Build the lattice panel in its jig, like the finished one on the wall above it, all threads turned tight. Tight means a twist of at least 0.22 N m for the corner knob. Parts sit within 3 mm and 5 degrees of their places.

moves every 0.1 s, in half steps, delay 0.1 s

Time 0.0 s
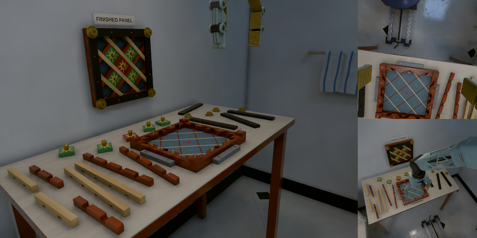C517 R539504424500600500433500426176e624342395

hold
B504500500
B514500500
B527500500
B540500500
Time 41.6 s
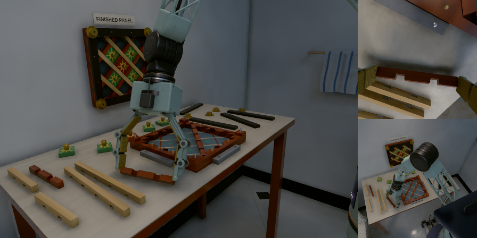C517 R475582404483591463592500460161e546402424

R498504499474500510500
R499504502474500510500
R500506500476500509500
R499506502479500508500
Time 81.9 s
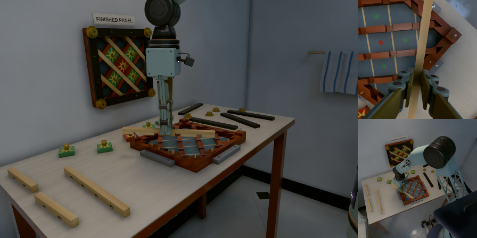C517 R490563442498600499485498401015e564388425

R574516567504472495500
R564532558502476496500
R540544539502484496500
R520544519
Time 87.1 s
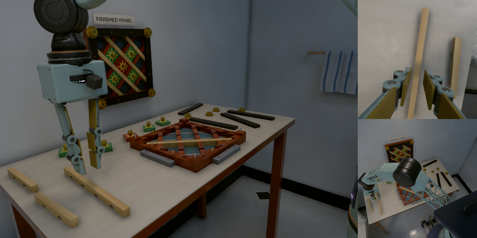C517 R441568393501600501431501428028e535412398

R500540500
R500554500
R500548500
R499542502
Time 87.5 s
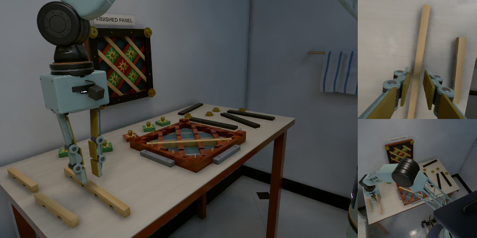C517 R441573393500600500431501428028e532415398

R500536500
R500518500
hold
hold
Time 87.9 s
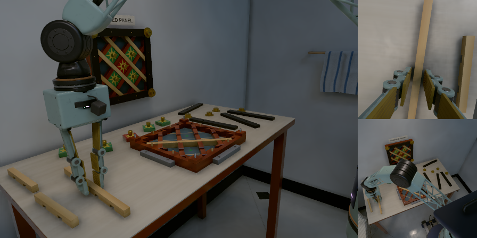C517 R441582393500600500431500428028e529419398

R500500500500500500472
hold
hold
hold
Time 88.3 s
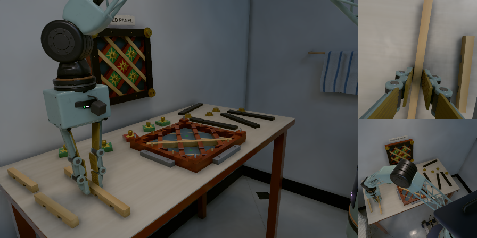C517 R441582393500600500431500428016e529419398

hold
hold
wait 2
R500476500
R502448501
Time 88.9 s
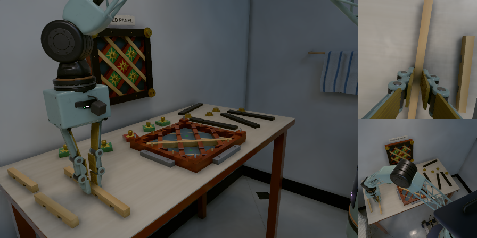C517 R441582393500600500431500428015e529419398

R506418507500498500500
R514412517500494500500
R534432543498488499500
R554464567499480497500
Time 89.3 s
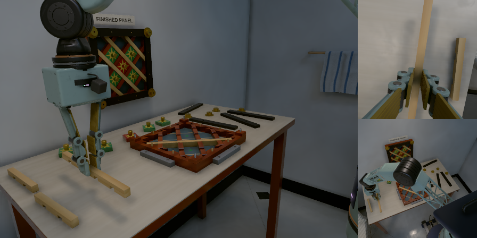C517 R442568395499600501432500426015e536411399

R567490583499476497500
R568496586501476498500
R568498586501476498500
R568502586502476496500
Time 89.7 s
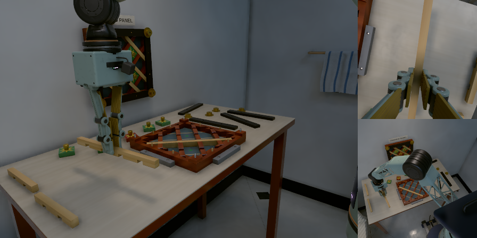C517 R454563410498600499445498417015e545401408

R568500586503476497500
R568500584503476497500
R568500584503476497500
R568500586503476497500
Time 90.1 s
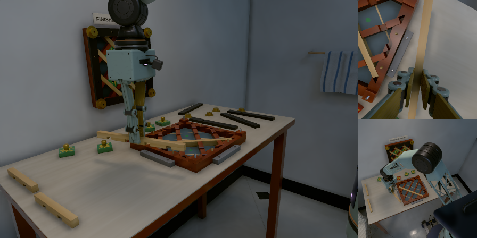C517 R469563428498600499461498408015e553395418

R566500585503476497500
R568500586502476496500
R566500585502476496500
R568500586503476497500
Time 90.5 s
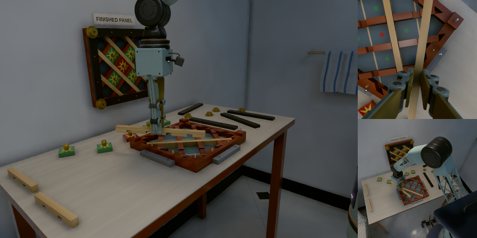C517 R483563445498600499478499403015e561391427

R568498584503476497500
R567504583503476497500
R562518579503478497500
R553532569503480497500
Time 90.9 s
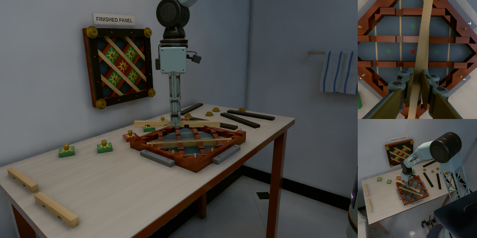C517 R495563461499600499493499400015e569387437

R535542545503486497500
R515544520
R503530503
R500512500
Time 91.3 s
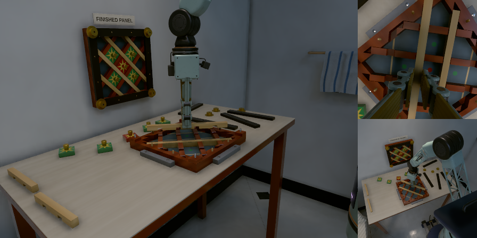C517 R505570473499600499506499400015e568390445

hold
hold
hold
hold
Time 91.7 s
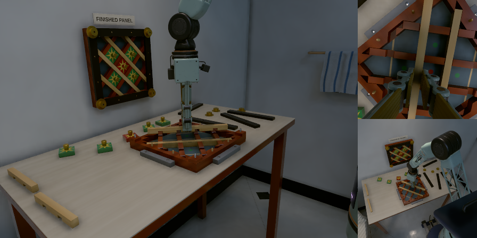C517 R505572473500600500505500400015e567391444

R498506499
R500514500
R500518500
R500518500
R500520500
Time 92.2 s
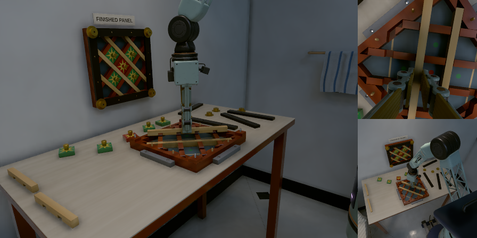C517 R505574473500600500505500400015e565392445

R500522500
R500520500
R500516500
R500510500
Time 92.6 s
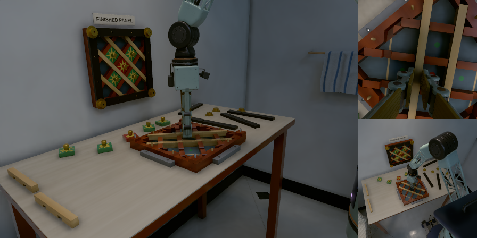C517 R505578473500600500505500400015e562394446

R500504500
hold
hold
R500502500500500500510
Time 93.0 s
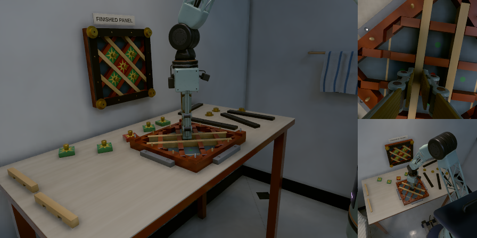C517 R505580473500600500505500400015e562395447

hold
hold
hold
hold
